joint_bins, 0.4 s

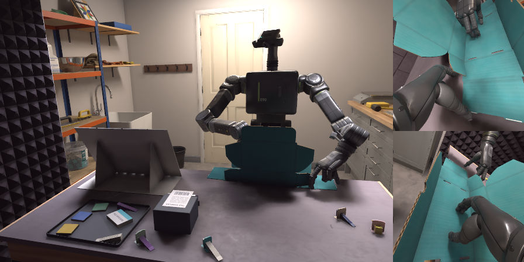R joints 56 22 -64 78 72 -60 -27, 509 -8 917, 1 0 -100, 32 95 1, 58, tips 15 10 124, 24 83 126, 7 83 125, -10 40 66, -21 39 59. L joints 46 25 -21 63 63 -81 -56, 572 242 926, 0 1 -100, -47 88 1, 96, tips 15 12 123, 23 -103 125, 6 -106 125, -10 -40 66, -21 -39 60. Torso joints 390. Base. Camera 1678 75 1414, -92 -30 -24, -30 95 -4

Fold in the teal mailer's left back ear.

128 128 128 128 128 128 128 156 126 128 128 127 128 127 128 128 128 128 128 128 128 128 128 101 135 131 199 111 125 196 255 128 128 128 128 126 127 128 128 128 128 128 128 128 128 128 128 128 128 128
